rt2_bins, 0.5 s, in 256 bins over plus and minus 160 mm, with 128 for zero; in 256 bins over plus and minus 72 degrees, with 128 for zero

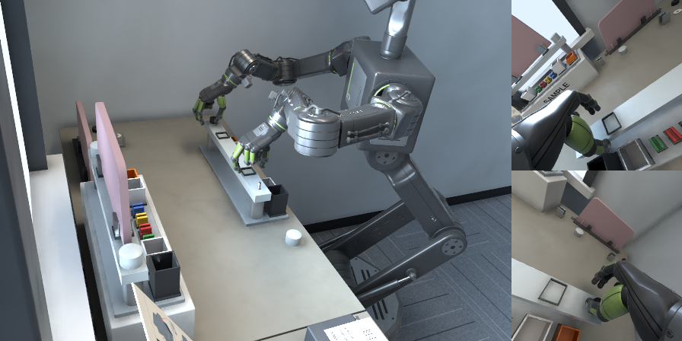R 520 -130 130, 2 0 -100, 98 22 1, 30, tips 20 30 123, 24 74 125, 6 75 126, -10 40 66, -21 39 60. L 396 154 139, -1 0 -100, -94 -33 1, 58, tips 15 -10 125, 23 -83 126, 6 -83 126, -10 -40 66, -22 -39 59. Base. Camera 507 1351 879, -9 -84 -53, -99 4 10

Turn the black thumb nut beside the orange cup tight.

0 149 125 128 128 128 137 139 123 124 127 128 128 128 128 128 128 128 128 128 128 128 128 128 129 128 128 128 128 102 128 128 128 128 128 128 128 128 128 128 128 128 128 128 128 128 128 128
